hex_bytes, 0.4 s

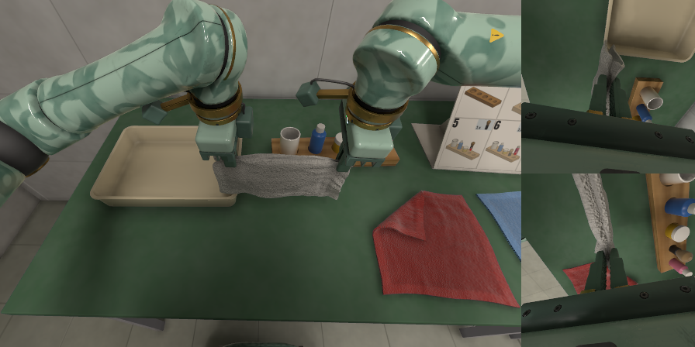R 146 317 273, 2 99 14, 8 -14 99, 7. L -54 320 286, 3 99 14, 7 -14 99, 7. Base. Head 0 52. Camera 1332, 0 79 62, 100 0 0

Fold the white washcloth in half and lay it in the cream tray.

B56B2585D6307DD881EE1B40B9D86162D7DE887F49800800800800800
